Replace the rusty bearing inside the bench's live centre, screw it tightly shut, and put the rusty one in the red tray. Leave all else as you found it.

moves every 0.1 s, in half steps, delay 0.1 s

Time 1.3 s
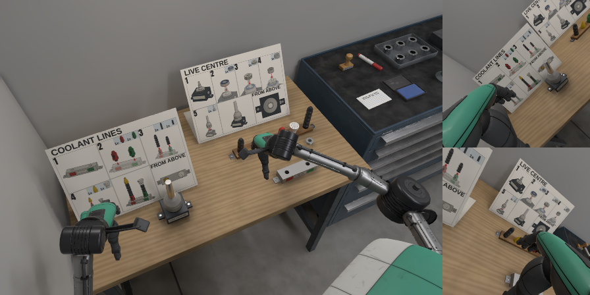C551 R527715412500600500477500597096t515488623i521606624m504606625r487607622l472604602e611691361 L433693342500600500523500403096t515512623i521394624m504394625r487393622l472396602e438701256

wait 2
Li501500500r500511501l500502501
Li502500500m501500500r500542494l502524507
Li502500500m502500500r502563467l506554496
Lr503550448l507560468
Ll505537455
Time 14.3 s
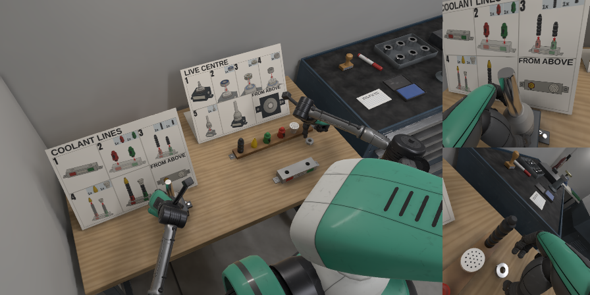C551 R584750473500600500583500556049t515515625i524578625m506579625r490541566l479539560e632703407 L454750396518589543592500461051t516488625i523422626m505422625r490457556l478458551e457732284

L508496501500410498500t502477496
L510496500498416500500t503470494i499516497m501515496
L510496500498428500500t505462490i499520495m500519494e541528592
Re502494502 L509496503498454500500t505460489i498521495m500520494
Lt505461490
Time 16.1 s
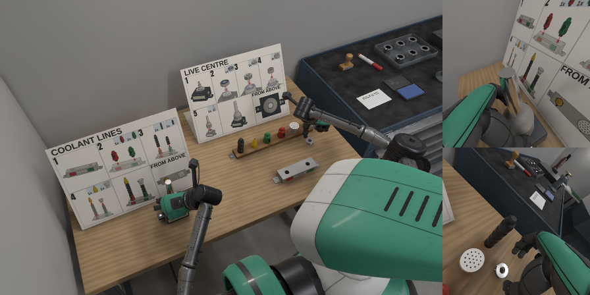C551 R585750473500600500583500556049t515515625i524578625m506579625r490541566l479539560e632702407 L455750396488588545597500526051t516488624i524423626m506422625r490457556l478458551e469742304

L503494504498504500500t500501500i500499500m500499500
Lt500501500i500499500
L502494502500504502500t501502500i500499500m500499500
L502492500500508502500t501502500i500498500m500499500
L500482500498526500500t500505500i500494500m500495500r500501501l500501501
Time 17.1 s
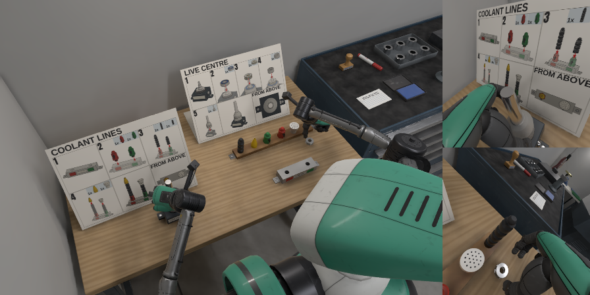C551 R584750473500600500583500556049t515515625i524578625m506579625r490541566l479539560e632702407 L455740396514592537592502461064t515493625i524414626m507414625r490460562l478460556e456732292

L497454507483612519500r500499503l501501504
L499458506482612524500r500500502
L499462506482612526500
L501468506485612527500r500501501
L503478504491610530500
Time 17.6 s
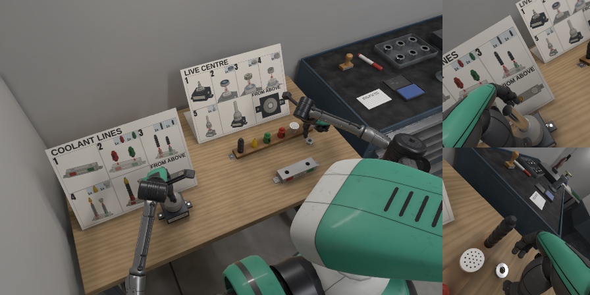C551 R585750473500600500583500556049t515515625i524578625m506579625r490541566l479539560e632702407 L455730396514599505519502402064t515493625i524414626m507415625r490460565l479461559e446717293

L505488503497602531500r500500501
L502494502500568520500
hold
L500500498500504502500
hold
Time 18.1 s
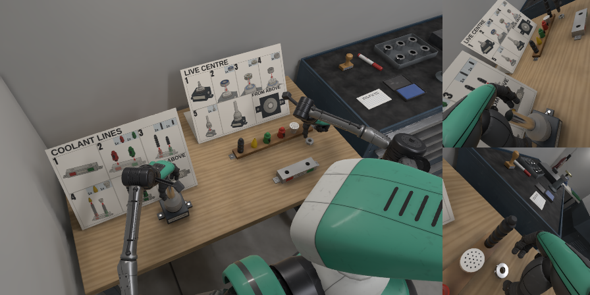C551 R584750473500600500583500556049t515515625i524578625m506579625r490541566l479539560e632702407 L455728397500600500470500405064t515493625i524414626m507415625r490460566l479461560e445714298

hold
L500498500500528500500t500495500i500504500m500506500
L500500500500560500500t500489500i500510500m500511500
L500500500500590500500t499489500i500511500m500512500
L500502500498608500500t500489500i500512500m500511500
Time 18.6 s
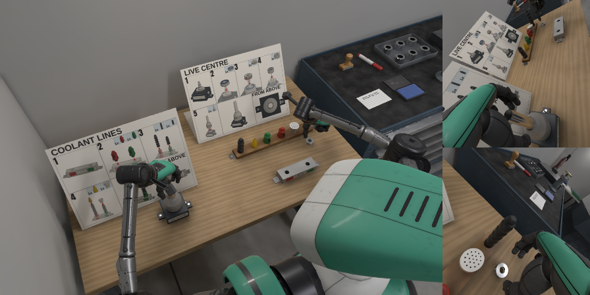C551 R585750473500600500583500556049t515515625i524578625m506579625r490541566l479539560e632702407 L455728396500600500439500421045t515484625i524423626m507425625r490460566l479461560e445714304

L502500502500620500500t500491500i500506500m500505500
L504500501500622498500t500497500i500506500m500504500e509454596
L502498502498612500500t500497500e502432581
L498496498498594500500t500493498i499506499m499505499r500500499l500500499e501426561
L498498498500556500500t500498500i500500499m500501500r499500500l500499500
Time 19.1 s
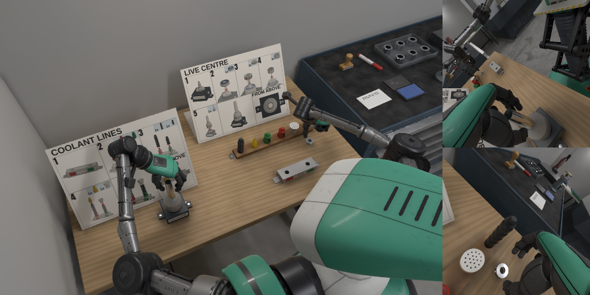C551 R585750473500600500583500556049t515515625i524578625m506579625r490541566l479539560e632702407 L455728397500600500400500505027t515475624i524433626m506432625r490460566l479461559e447703325

L498498498500522500500i500499500m500499500r499500500l500500501
Lr500500501l500500501
hold
hold
L502498500500498500500t500494500i500506500m500505500e495494495
L502498500500496500500e493490493
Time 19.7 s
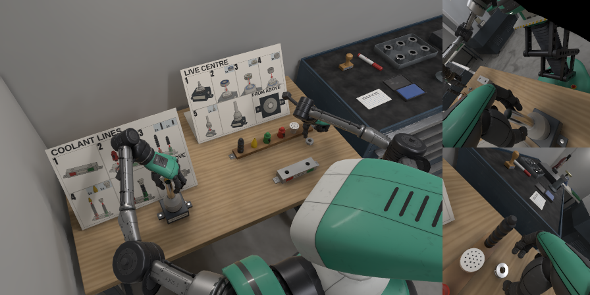C551 R584750473500600500583500556049t515515625i524578625m506579625r490541566l479539560e632702407 L455728396500600500401500515028t515475625i524432626m506432625r490460567l478461560e447700326

Lt500494500i500506500m500505500e495490493
L500498500500496500500t500499500i500505500m500505500
L500498500500492500500t501492498i499504499m500503499r500500499l500500499
L500498500500486500500t502477492i498511496m499508496r500500497l501500497
L500498500502464500500t504466484i497516493m499513493
